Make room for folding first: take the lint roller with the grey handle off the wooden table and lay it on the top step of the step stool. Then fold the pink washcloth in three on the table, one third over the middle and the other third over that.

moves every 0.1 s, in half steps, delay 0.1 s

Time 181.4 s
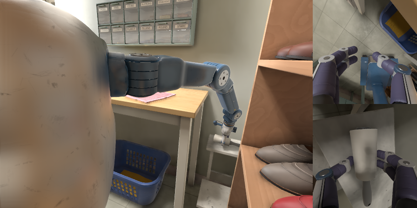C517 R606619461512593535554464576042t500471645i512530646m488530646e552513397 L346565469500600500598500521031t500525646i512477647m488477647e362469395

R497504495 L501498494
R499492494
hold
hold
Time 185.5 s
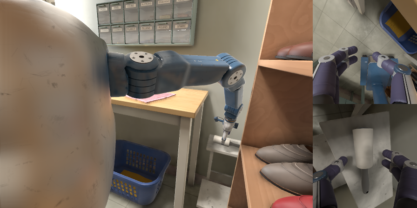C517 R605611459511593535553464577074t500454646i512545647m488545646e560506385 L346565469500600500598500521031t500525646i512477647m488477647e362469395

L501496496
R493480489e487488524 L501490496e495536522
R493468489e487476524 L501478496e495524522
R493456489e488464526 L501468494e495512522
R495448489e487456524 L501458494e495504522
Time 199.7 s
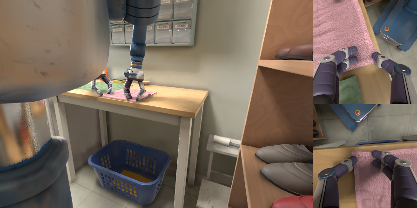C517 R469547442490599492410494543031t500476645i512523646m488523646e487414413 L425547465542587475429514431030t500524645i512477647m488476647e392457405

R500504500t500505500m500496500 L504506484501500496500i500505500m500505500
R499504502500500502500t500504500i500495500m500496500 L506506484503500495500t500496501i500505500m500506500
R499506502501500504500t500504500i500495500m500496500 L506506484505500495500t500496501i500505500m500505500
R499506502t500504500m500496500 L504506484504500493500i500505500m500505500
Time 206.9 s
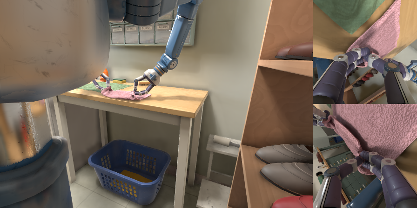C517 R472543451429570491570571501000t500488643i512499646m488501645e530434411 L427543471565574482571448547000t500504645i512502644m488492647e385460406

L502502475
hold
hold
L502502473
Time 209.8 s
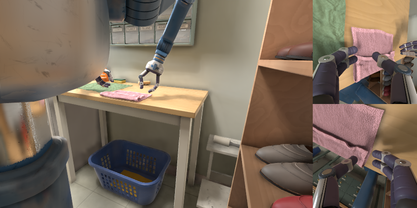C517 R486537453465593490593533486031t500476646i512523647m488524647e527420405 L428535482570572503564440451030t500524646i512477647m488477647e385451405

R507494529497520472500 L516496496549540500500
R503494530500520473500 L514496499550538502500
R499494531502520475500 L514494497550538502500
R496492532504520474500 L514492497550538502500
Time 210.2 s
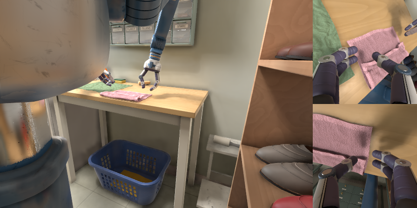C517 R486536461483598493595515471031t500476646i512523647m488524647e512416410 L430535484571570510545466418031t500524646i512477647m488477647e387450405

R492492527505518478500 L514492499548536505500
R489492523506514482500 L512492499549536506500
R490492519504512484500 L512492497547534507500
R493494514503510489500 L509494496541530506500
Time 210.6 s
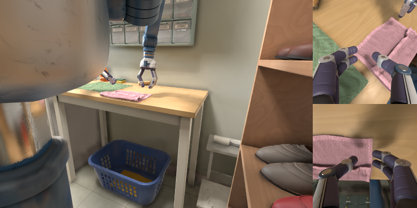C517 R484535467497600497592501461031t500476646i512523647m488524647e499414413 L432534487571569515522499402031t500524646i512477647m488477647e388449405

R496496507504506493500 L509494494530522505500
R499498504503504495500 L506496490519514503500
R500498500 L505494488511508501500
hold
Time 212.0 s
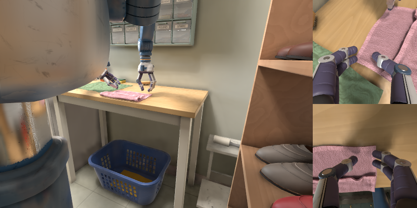C517 R484543470503600499590497457031t500476646i512523647m488524647e494420418 L437542488573566518507519402031t500524646i512477647m488477647e389458406

R505520495 L506516484501500498500
R503510495 L504506484
R503506495 L502502485
hold
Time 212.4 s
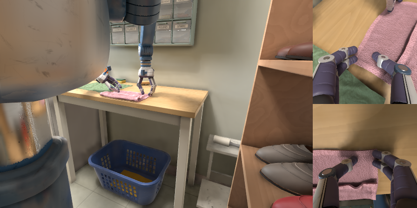C517 R484547470503600499590497457031t500476646i512523647m488524647e494422419 L438547488573565519508520402031t500524646i512477647m488477647e389462406

Rt500499500
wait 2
R503502495 L502496485t500501500
R501504496498500500500t500504500i500495500m500495500 L502498483t500495500i500505500m500505500
R499504496 L502500483504500501500
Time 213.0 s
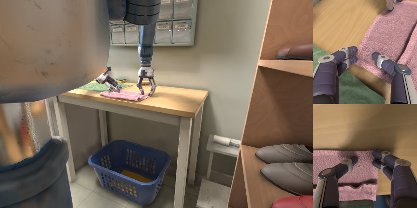C517 R484547470503600499590497457031t500476645i512524647m488524647e494423419 L438547488573565519508520402030t500524645i512477647m488477647e389462406

R499504496t500504500i500495500m500495500 L504500483506500501500
R500506498t500504500i500495500m500495500 L504500483508502500500t500495500i500505500m500505500
R500506498499500496500t500504500i500495500m500495500 L504502483510502500500t500495500i500505500m500505500
R498506499i500495500m500495500 L506502482511500501500i500505500m500506500
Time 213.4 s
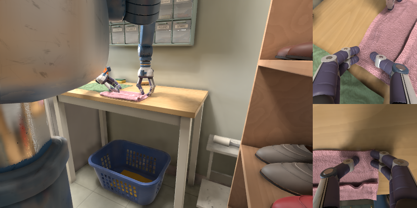C517 R483547470502600499590497457020t500481645i512518647m488518647e492423419 L438547487573565522507524403019t500518645i512482647m488481647e389459406

R498506500t500504500i500495500m500495500 L506502482513500501500t500496500i500505500m500506499
R500506500498500499500t500503501i500495500m500495500 L506502482515502501500t500496500i500505500m500506499
R500506498497500497500t500503501i500495500m500495500 L506504484515502501500i500505500m500506500
R498508499t500503501i500495500m500495500 L504504484513500501500t500497501i500505500m500506500
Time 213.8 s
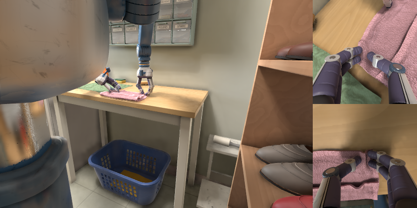C517 R482547471504600498590496457011t500485645i512513647m488513647e490423420 L438547485572563528507533406008t500512645i512488647m488485647e391455405

R498508499t500504500i500495500m500495500 L504504484510500500500t500497501i500505500m500506500
R500508498t500504501i500495500m500495500 L505504486506500501500t500497501i500505500m500507499
Rt500504501i500495500m500495500 Lt500497501i500505500m500505499
Ri500495500m500495500 Lt500496501i500505500m500503499
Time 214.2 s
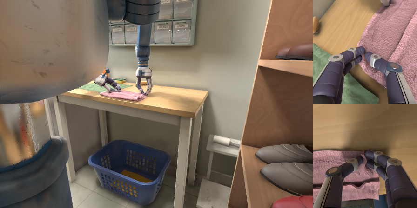C517 R481547471505600498590495457002t500489645i512509647m488509647e489424420 L438547484572561533508540409000t500507645i512493647m488487648e392453405

Rt500499500i500494500m500494500 L506502490t500496500i500505499
R503504495i500493499m500493499 L505498488500502498500i500503500m500504499
R503498495498502499500t500506497i500494497m500494497 L503490489t500489494i500510495m500514494
R502490493t500519491i500487493m500487493 L501482489498502499500t500479487i500518490m500523490
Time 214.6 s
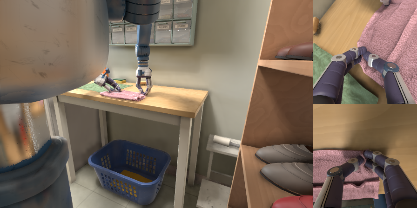C517 R481547471505600498590495457001t500488646i512506648m488505648e489423420 L438547484572561532507540409000t500505646i512496647m488487648e392452404

R502480491t500529484i500480488m500480488 L501474487497502497500t500472480i500524485m500528485
R502474491t500532481i500477486m500477486 L501472485499502496500i500522487m500527486
R502476491 L501474487t500474482
R502486493i500477487 L501484489
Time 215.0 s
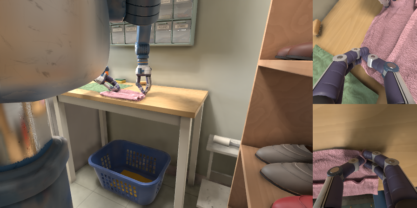C517 R481543470505600497590494457000t500491645i512505647m488505646e489420418 L437543483573561531507539408000t500502644i512501645m488490647e392448404

Rt500529482m500478487 L502492491500502498500
R503498497
hold
hold
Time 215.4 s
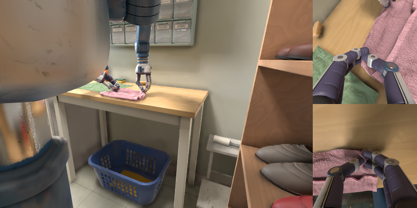C517 R481542470505600497590494457000t500491645i512505647m488505646e489420417 L437542483574560530507538408000t500502644i512501645m488490647e392448404

hold
hold
R503496495501492504500 L504494491505506503500
R502492491502482508500 L501490489507512504500
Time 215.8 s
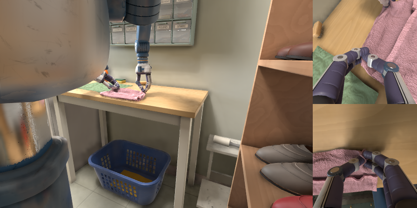C517 R481542470505600497590494457000t500491645i512505647m488505646e490419417 L437542483574560530506539408000t500502644i512501645m488490647e392448404

R503486487503468514500 L501484487515522509500
R502484483505456519500 L498480484519532512500m500526487
R503480481506448523500 L498478482524538515500
R503480481506446525500 L498480482525540517500
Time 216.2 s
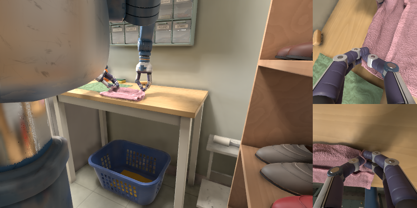C517 R480540468493600500598506482000t500491645i512505647m488504646e499416414 L436540482574563524487549414000t500502644i512501645m488490647e391447404

R503480479509444527500 L498478482527544516500
R501482479513444526500 L495478481528546514500
R502484477514446523500 L495478481527544510500
R502484475516444523500 L495480479527546510500
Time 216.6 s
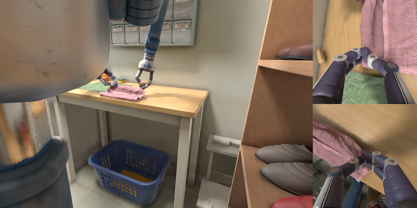C517 R479536465474597501594525523000t500491645i512505647m488504646e512416410 L435536480572568514456561434000t500502644i512501645m488490647e391445403

R502486475520446524500 L494482477527546508500
R503486472522448523500 L494484477526546506500
R505488472524448521500 L494486475526546504500
R503490470526446520500 L493488473526546504500
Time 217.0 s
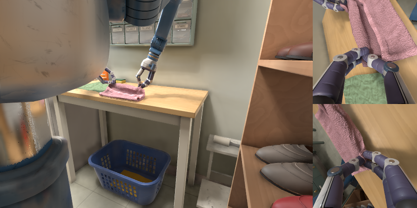C517 R478534460458591502572533561000t500491645i512505646m488503646e525419405 L433534476571570503435568465000t500502644i512501645m488491647e389445404

R501492471526448520500 L491490473526546504500
R501494469527448518500 L492490475527546502500
R503496468529448516500 L494494475527546502500
R502496467530446513500 L493496473527548502500
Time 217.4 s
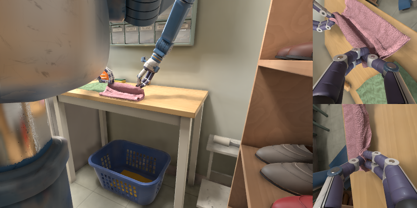C517 R476533456444583500538525589000t500491645i512505646m488503646e534423402 L431533473569572494428569502000t500502644i512501645m488491647e389445404

R502498467531448509500 L493500473525546502500
R500500467531448507500 L492502475527546502500
R500502467531446507500 L494506475525546500500
R500506467532446504500 L494508475525548500500
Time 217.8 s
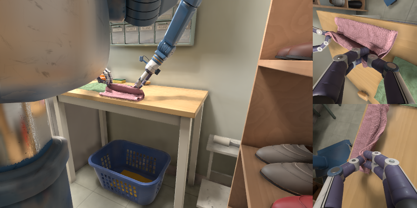C517 R474533451439579497500505600000t500491645i512505646m488503646e536425402 L429534469564576486433563539000t500502644i512501645m488491647e389446404

R501510469534448504500 L495512472525548500500
R503512470534448504500 L495514472523548501500
R503514470534448504500 L498516474523548501500
R502516473534448506500 L498518474521548501500
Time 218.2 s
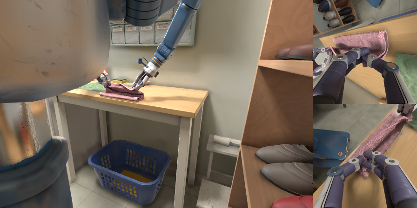C517 R472536446438578493463479591000t500491645i512505647m488503646e536427403 L427537466557579478453553570000t500502644i512501645m488491647e390449404

R502518477532452504500 L497520472517544502500
R505520480530460505500 L497520472513540503500
R506518482521470503500 L497518472507530504500
R507514486513482501500 L500514473503518503500
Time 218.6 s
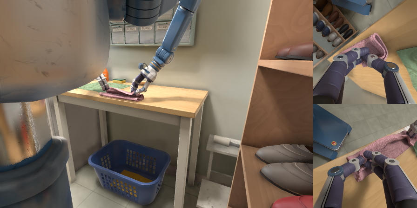C517 R471541443437577490439459568000t500491645i512505647m488503645e534429406 L426541464547584473476542588000t500502644i512501645m488491647e391454405

R508506490506492501500 L500508475499510502500
hold
L498500476498500500500
hold
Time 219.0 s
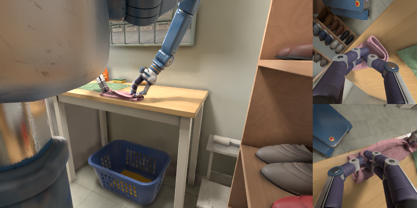C517 R471543443437577490436455562000t500491645i512505647m488503645e533429407 L426543464544585471481541589000t500502644i512501645m488491647e392455405

hold
R509494494 L501498479
R511490495497500497500 L502494483500498500500
R513486501497498497500 L503490487502496500500
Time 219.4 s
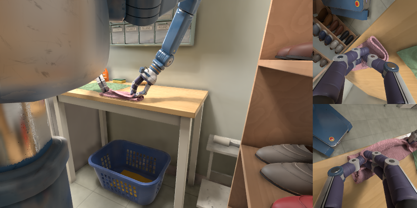C517 R471542443437577490436455562000t500491645i512505647m488503645e533429407 L426542465544585472481540590000t500502644i512501645m488491647e392455405

R516482504497498497500 L505486488504496499500
R516482506497498497500 L506486492506496499500
R516484508 L507488496506496499500
R515490509 L508494498505496497500
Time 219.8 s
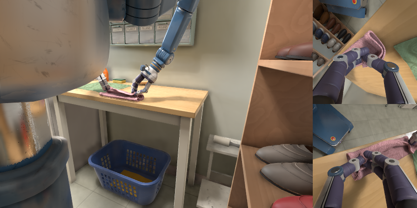C517 R472540445438578488434457562000t500491645i512505647m488503645e532427407 L427540467545586477478536591000t500502644i512501645m488491647e393452404

R514498507 L507500494503496497500
R513506501 L503508487502498500500
R509510496500502500500 L502512481
R508508492 L501512479
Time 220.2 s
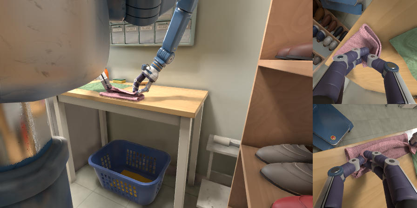C517 R473541447438578488434457562000t500491645i512505647m488503645e531428408 L428541470546587481477533591000t500502644i512501645m488491647e393453404

R508506492 L499508480
L499504478
hold
hold
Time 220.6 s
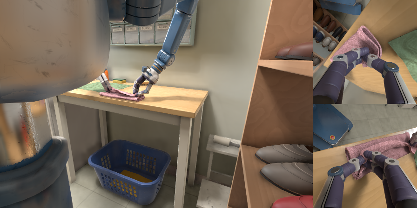C517 R473542447438577488435457562000t500491645i512505647m488503645e530429409 L428542470546587481476533592000t500502644i512501645m488491647e393454405

L501500477
Ri500478487 Lt500475483i500519489m500524487
R512496491499500496500t500519488i500486492m500488493 L497500478t500485490i500510494m500516492
R516496490499500494500t500501497i500503498m500505499 L490500478t500504498i500492499m500501497
R518496487498498492500t500488500i500514500m500516501 L488500476496500501500t500518502i500484501m500490500
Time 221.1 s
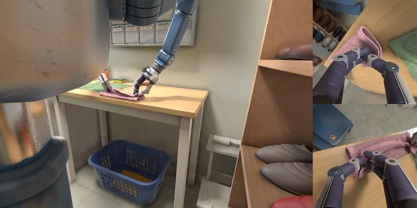C517 R474542447439578488434458562000t500492644i512506646m488506646e531429408 L428542470546587481477533592000t500503643i512499645m488490647e392454405

R518494487498498492500t500485501i500516501m500516501 L488500476t500521502i500483501m500488500
R518494489498500492500t500485502i500514501m500514501 L489500474t500521502i500484502m500487500
R518496489498500492500t500493501i500507500m500507500 L491500473t500509500m500494500
R518496487498498492500t500499500i500502500m500502500 L492500475496500501500t500502500
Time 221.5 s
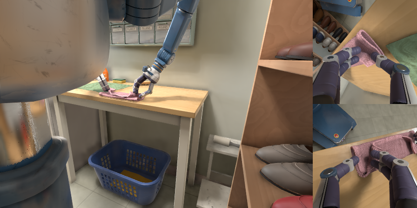C517 R476542446443581487431461562027t500477645i512522647m488521647e532428407 L425542469545587481476533591028t500524645i512481646m488478646e391453405

R518494487 L492500477t500498500
R516490488499500494500t500501500i500499500 L492498477m500501500
R515484486498500490500 L492492477
R521474485497498486500 L487480481496498501500
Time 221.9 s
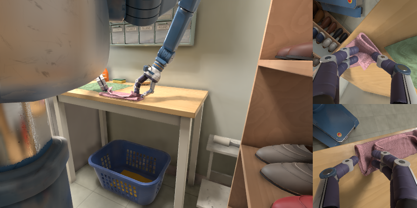C517 R478541445446583486429465561027t500478645i512521647m488522647e533427405 L423541470545587480476533591027t500523645i512479646m488479646e390452405

R525462484498496484500 L480470484
R530450488499496480500 L472460488
R534442496500498475500t500494500i500506500m500506500 L469452489498500499500t500506500i500493500m500493500
R536434505504500474500t500482500i500518500m500518500 L464444488500498498500t500518500i500481500m500481500
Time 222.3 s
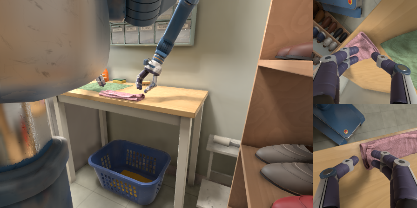C517 R483533445459590485424475559028t500477645i512522647m488522647e535421399 L418532472545587481475533591028t500523645i512478646m488478646e388448405

R536428514506502476500t500482500i500518500m500518500 L464442488t500518500
R535430516509504479500 L466444486500500498500m500487500
R532440515508504484500 L471454484
R524458506506502490500 L481472480498500499500
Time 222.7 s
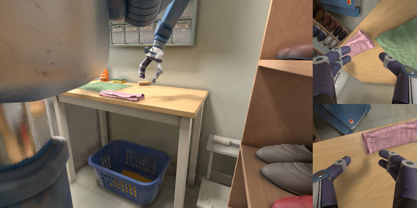C517 R489519449472596491422483559062t500460645i512539647m488539647e535414392 L411519476546588484474530592062t500540645i512461646m488461646e384441403

R517472502504502493500 L488486476
R512486497 L496500474
hold
hold
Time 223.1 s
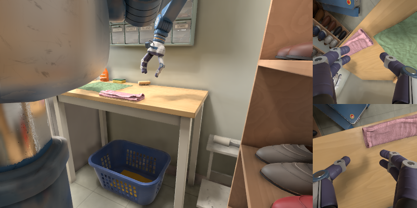C517 R490516451475597493421484560063t500459645i512539647m488540647e535412390 L409516476546588485474530592063t500541645i512461646m488460646e383440403

hold
L501510471
hold
hold
R505500488
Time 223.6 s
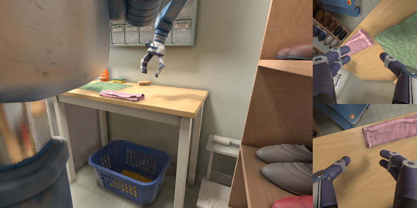C517 R490516451475597493421484560063t500459645i512539647m488540647e535412390 L409516476546588485474530592063t500541645i512461646m488460646e383440403

hold
R506498490
hold
hold
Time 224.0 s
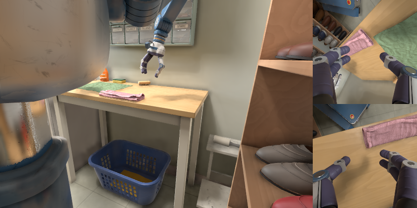C517 R490516451475597493421484560063t500459645i512539647m488540647e534412390 L409516476546588485474530592063t500541645i512461646m488460646e383440403

hold
hold
hold
hold
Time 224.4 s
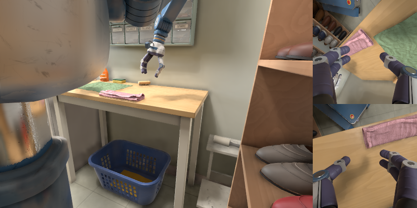C517 R490516451475597493421484560063t500459645i512539647m488540647e534412390 L409516476546588485474530592063t500541645i512461646m488460646e383440403

hold
hold
hold
hold
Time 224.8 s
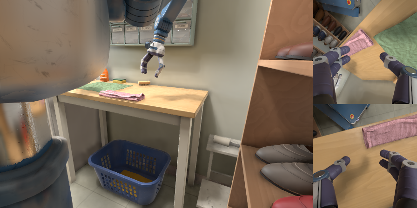C517 R490516451475597493421484560063t500459645i512539647m488540647e534412390 L409516476546588485474530592063t500541645i512461646m488460646e383440403

done
